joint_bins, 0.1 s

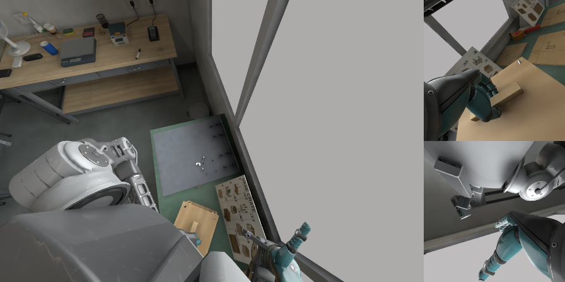R joints -37 16 -17 137 4 75 -5, 255 -161 706, 67 20 72, -68 -23 70, 96, tips 15 -12 123, 21 106 124, 4 106 125, -13 107 122. L joints 4 37 -108 121 -35 -58 50, -8 -19 215, 1 -1 -100, -43 90 -2, 27, tips 14 -27 123, 24 -69 125, 6 -69 125, -10 -42 57. Torso joints 675. Base. Head 45 69. Camera 200 39 1013, 26 26 -93, 71 -71 0

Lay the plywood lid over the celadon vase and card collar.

128 128 128 128 128 128 128 255 128 128 128 128 128 128 128 128 128 128 128 128 128 128 128 128 128 128 128 91 128 129 128 128 129 129 128 128 128 128 128 129 128 128 128 128 128 128
